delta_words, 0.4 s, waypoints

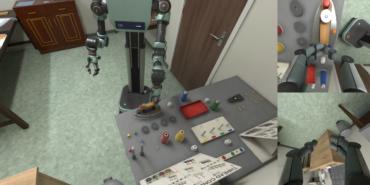R -376 754 852, -15 91 -38, 88 -5 -48, 32, tips 0 -25 145, 12 24 147, -12 24 147. L 107 792 608, 0 100 -1, -36 1 93, 0, tips 0 8 144, 12 -8 146, -12 -9 146. Base. Camera 942, 0 76 65, 100 0 0

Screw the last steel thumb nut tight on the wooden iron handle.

R near 1 tipaway 0 open 1t500500500i500500500m500500500 L right 1 up 4 away 1 tipaway 0 open 10t500505502i500492502m500498501 B500500500
